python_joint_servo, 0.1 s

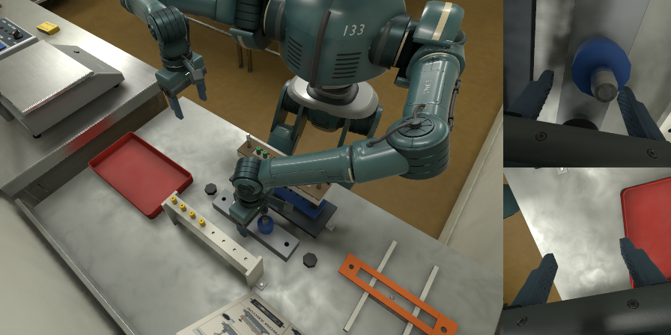R joints 117 71 -99 131 -73 96 -18, 324 -265 223, 0 0 -100, 98 -19 0, 74. L joints 94 6 -114 81 -82 67 -29, 464 -17 34, 0 -1 -100, 98 -19 0, 76. Torso joints 364. Base. Camera 741 172 730, -49 -32 -81, -47 88 -6
right.servo_j([2.034, 1.232, -1.726, 2.285, -1.273, 1.681, -0.321])
right.gripper.move(0.074)
left.servo_j([1.644, 0.107, -1.988, 1.413, -1.423, 1.173, -0.503])
left.gripper.move(0.076)
torso.move(0.364)
base.move(0.000, 0.000, 0.000)

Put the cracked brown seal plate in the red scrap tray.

right.servo_j([2.050, 1.200, -1.746, 2.285, -1.267, 1.662, -0.296])
left.servo_j([1.701, 0.144, -1.953, 1.454, -1.389, 1.220, -0.510])
